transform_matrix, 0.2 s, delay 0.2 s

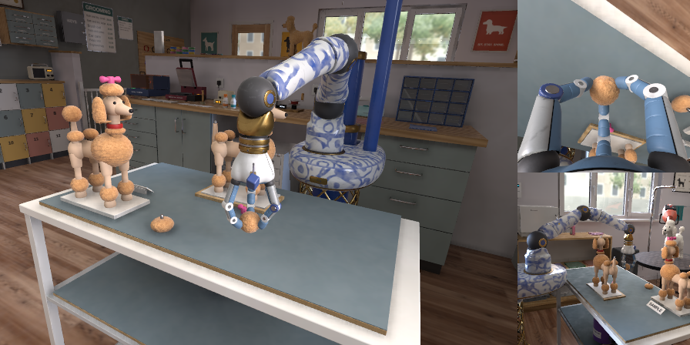R 657 12 92, 1 0 -100, -4 -100 0, 39, tips 0 -26 146, 24 13 146, -24 15 146. Base. Camera 1176 278 385, -85 -42 -31, -45 89 5
matrix: 0.999 -0.037 0.007 0.657 -0.037 -0.999 0.004 0.012 0.007 -0.004 -1.000 0.092; gripper: 0.039; thumb: 0.000 -0.026 0.146; index: 0.024 0.013 0.146; middle: -0.024 0.015 0.146
base: 0.000 0.000 0.000

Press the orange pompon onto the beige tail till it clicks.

matrix: 0.999 -0.037 0.002 0.613 -0.037 -0.999 0.003 -0.034 0.002 -0.003 -1.000 0.164; gripper: 0.024; thumb: 0.000 -0.017 0.143; index: 0.013 0.007 0.142; middle: -0.013 0.008 0.142
